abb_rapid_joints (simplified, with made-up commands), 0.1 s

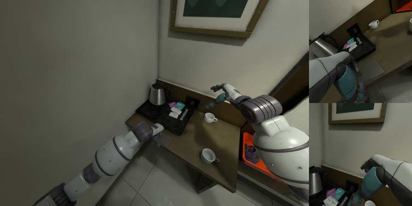R joints 29 44 0 131 24 -67 59, 678 -322 1082, 51 31 -80, 83 -40 38, 114, tips 28 -7 154, 30 129 154, 6 127 154. L joints 38 26 -43 118 19 -74 21, 572 -5 792, 2 -1 -100, -86 51 -2, 20, tips 24 -30 133, 25 -87 135, 9 -54 93. Torso joints 496. Base. Head 2 42. Camera 189 3 1470, 74 3 -67, 4 -100 0
T_ROB_R: MoveAbsJ [28.8,43.9,0.2,131.0,24.3,-67.1,59.3], v10, fine, tool0;
T_ROB_R: g_MoveTo 114.3;
T_ROB_R: Set_thumb [28.1,-6.7,154.3];
T_ROB_R: Set_index [30.2,129.2,153.8];
T_ROB_R: Set_middle [5.8,126.9,153.7];
T_ROB_L: MoveAbsJ [37.6,26.5,-43.1,118.3,18.8,-73.7,21.3], v10, fine, tool0;
T_ROB_L: g_MoveTo 20.0;
T_ROB_L: Set_thumb [24.1,-30.1,133.0];
T_ROB_L: Set_index [25.3,-86.6,134.9];
T_ROB_L: Set_middle [8.5,-54.4,93.5];
Set_torso [496.5];
Set_base [0.0,0.0,0.0];
Set_head [2.1,42.0];

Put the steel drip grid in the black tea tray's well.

T_ROB_R: g_MoveTo 119.0;
T_ROB_R: Set_thumb [21.8,-13.6,151.6];
T_ROB_R: Set_index [30.4,129.8,153.6];
T_ROB_R: Set_middle [5.8,130.4,154.2];
T_ROB_L: g_MoveTo 19.6;
T_ROB_L: Set_index [25.3,-86.4,134.7];
